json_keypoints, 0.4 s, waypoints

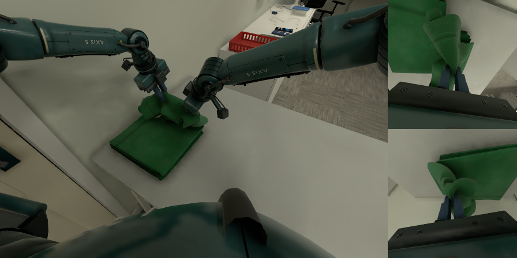R 540 120 966, 37 36 -86, -90 36 -24, 8. L 583 230 967, 17 -22 -96, 90 -36 24, 12. Base. Head 12 48. Camera 107 16 1354, 65 14 -74, 21 -98 0
{"right": {"points": [495.3, 77.4, 1068.8, 552.3, 115.3, 969.3, 527.2, 125.3, 962.7]}, "left": {"points": [562.9, 256.4, 1082.2, 597.4, 224.4, 970.7, 568.2, 236.2, 962.9]}, "base": [0.0, 0.0, 0.000], "head": [0.209, 0.839]}

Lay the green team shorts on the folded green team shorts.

{"right": {"points": [480.8, 83.1, 1049.7, 534.5, 122.7, 949.3, 512.7, 131.4, 943.9]}, "left": {"points": [548.8, 261.6, 1064.3, 579.4, 231.6, 951.4, 554.7, 241.6, 945.4]}, "base": [0.0, 0.1, 0.000], "head": [0.210, 0.838]}
